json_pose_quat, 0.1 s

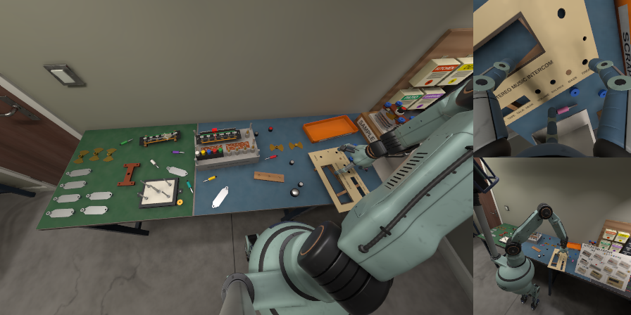R 339 -344 52, 21 -1 -98, 59 -80 13, 125, tips 0 -70 146, 61 35 147, -61 35 147. Base. Head -5 60. Camera 35 204 713, 50 -4 -87, -9 -100 0
{"arm": {"position": [0.339, -0.344, 0.052], "rotation": [0.036, 0.943, 0.315, 0.098], "gripper": 0.125, "thumb": [0.000, -0.070, 0.146], "index": [0.061, 0.035, 0.147], "middle": [-0.061, 0.035, 0.147]}, "base": [0.000, 0.000, 0.000], "head": [-0.087, 1.049]}

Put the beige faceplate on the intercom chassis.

{"arm": {"position": [0.339, -0.344, 0.034], "rotation": [0.041, 0.943, 0.315, 0.099], "thumb": [0.000, -0.071, 0.146]}, "head": [-0.090, 1.046]}
